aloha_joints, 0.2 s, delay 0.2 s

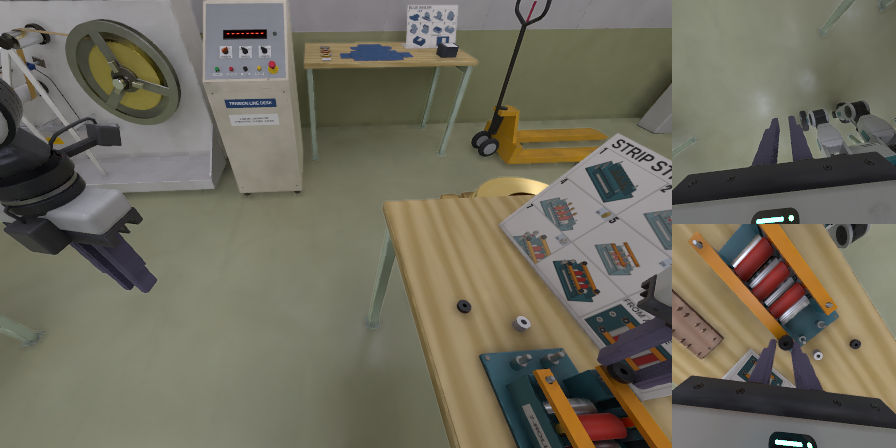R joints 17 104 -23 131 97 -77 76, 299 -388 119, 0 1 -100, 64 76 0, 29. L joints 111 79 -99 128 101 -97 -135, 332 329 178, 0 0 -100, -7 -100 0, 18. Torso joints 347. Base. Camera 151 8 517, 70 7 -72, 10 -100 0
[1.937, 1.383, -1.721, 2.237, 1.757, -1.690, -2.350, 0.14, 0.303, 1.809, -0.402, 2.286, 1.691, -1.351, 1.318, 0.23, 0.347, 0.000, 0.000, 0.000]

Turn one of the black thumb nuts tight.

[1.935, 1.386, -1.723, 2.234, 1.756, -1.689, -2.355, 0.14, 0.261, 1.733, -0.311, 2.335, 1.650, -1.433, 1.362, 0.23, 0.347, 0.000, 0.000, -0.001]
